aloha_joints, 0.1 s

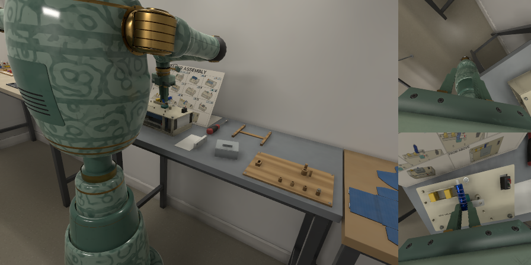R joints 85 9 -99 94 106 -95 120, 415 19 998, 8 0 -100, -7 -100 -1, 15. L joints 97 98 -111 138 104 -93 107, 254 387 1023, 0 0 -100, 61 -79 0, 38. Torso joints 428. Base. Camera -461 -666 1332, 80 43 -42, 50 -86 7
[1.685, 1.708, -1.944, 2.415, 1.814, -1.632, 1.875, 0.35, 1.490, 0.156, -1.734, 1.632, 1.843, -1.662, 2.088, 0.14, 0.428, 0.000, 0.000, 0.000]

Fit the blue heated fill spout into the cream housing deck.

[1.686, 1.709, -1.943, 2.416, 1.814, -1.632, 1.875, 0.35, 1.477, 0.151, -1.725, 1.590, 1.883, -1.664, 2.046, 0.00, 0.428, 0.000, 0.000, 0.000]
